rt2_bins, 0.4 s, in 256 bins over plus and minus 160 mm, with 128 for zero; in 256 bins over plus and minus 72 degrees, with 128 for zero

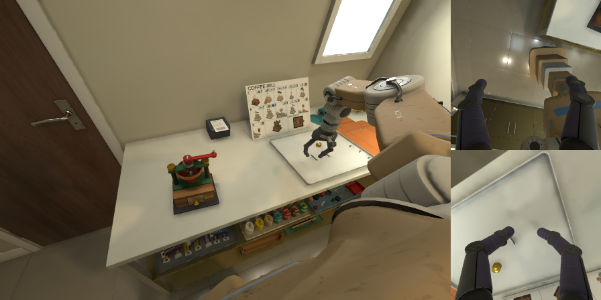R 287 -695 76, 0 0 -100, 70 71 0, 37, tips 0 -28 146, 0 27 147. L 318 299 438, 0 0 -100, 0 -100 0, 126, tips 0 75 146, 0 -74 147. Base. Head -36 42. Camera 89 -48 588, 60 -44 -67, -58 -81 0

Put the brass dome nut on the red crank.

0 127 127 128 128 128 128 179 128 128 128 128 128 128 127 128 128 128 128 128 0 128 128 128 128 128 128 110 90 133 128 128
